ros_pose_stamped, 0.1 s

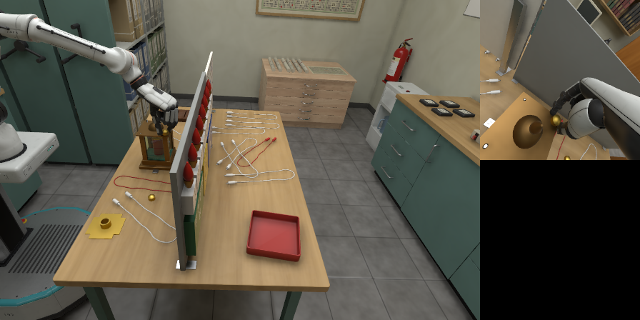R 744 12 193, -3 -9 -100, 100 -1 -3, 0, tips 4 50 177, 40 79 178, 8 63 99, -14 58 88, -31 58 79. Base. Camera 994 -990 753, 5 82 -57, 100 -2 6
pose: {position: {x: 0.7439, y: 0.0123, z: 0.1930}, orientation: {x: 0.710, y: 0.702, z: -0.042, w: 0.023}}
gripper: {position: 0.0000}
thumb: {thumb_x: 0.0037, thumb_y: 0.0501, thumb_z: 0.1769}
index: {index_x: 0.0401, index_y: 0.0790, index_z: 0.1779}
middle: {middle_x: 0.0084, middle_y: 0.0633, middle_z: 0.0987}
ring: {ring_x: -0.0137, ring_y: 0.0582, ring_z: 0.0880}
little: {little_x: -0.0307, little_y: 0.0584, little_z: 0.0795}
base: {forward: 0.0000, left: 0.0000, turn_left: 0.000}

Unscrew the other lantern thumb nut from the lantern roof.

pose: {position: {x: 0.7438, y: 0.0125, z: 0.1926}, orientation: {x: 0.709, y: 0.703, z: -0.043, w: 0.023}}
gripper: {position: 0.0102}
thumb: {thumb_x: 0.0097, thumb_y: 0.0421, thumb_z: 0.1759}
index: {index_x: 0.0341, index_y: 0.0890, index_z: 0.1779}
middle: {middle_x: 0.0083, middle_y: 0.0633, middle_z: 0.0988}
ring: {ring_x: -0.0138, ring_y: 0.0581, ring_z: 0.0872}
little: {little_x: -0.0304, little_y: 0.0584, little_z: 0.0796}
base: {forward: 0.0001, left: 0.0001, turn_left: 0.000}
